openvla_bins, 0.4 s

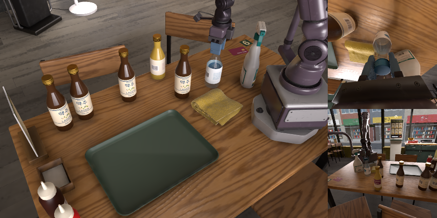R 204 -232 1056, 0 71 71, 47 -62 62, 32. Camera 763, 0 -71 -71

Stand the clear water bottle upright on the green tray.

128 105 106 128 128 128 67
